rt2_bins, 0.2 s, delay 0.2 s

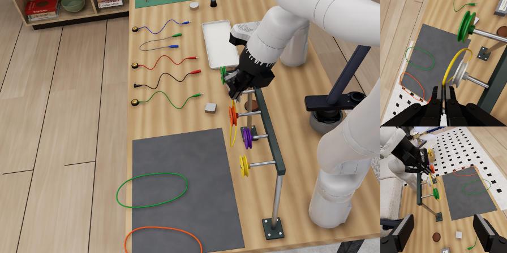R 392 -85 1301, -11 74 -66, 97 -5 -23, 85. L 295 171 1163, 39 -11 -91, -82 -49 -29, 2. Camera 318 843 1836, 10 -64 -76, -99 -3 -11

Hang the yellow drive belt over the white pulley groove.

0 128 128 128 128 128 128 0 126 128 128 128 128 128 255
